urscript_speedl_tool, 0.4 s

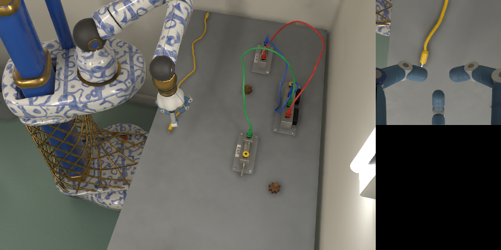R -42 1094 813, 13 99 5, 89 -10 -45, 33, tips 0 -25 133, 21 12 132, -21 12 133. Base. Camera 1174, 0 82 58, 100 0 0

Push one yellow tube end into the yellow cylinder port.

speedl(in_tool([-0.014, -0.045, 0.083, 0.20, -0.19, -0.17]), a=5)
rq_move(195)
set_thumb([0.000, 0.000, 0.000])
set_index([0.000, 0.000, 0.000])
set_middle([0.000, 0.000, 0.000])
set_base([0.000, 0.000, 0.000])
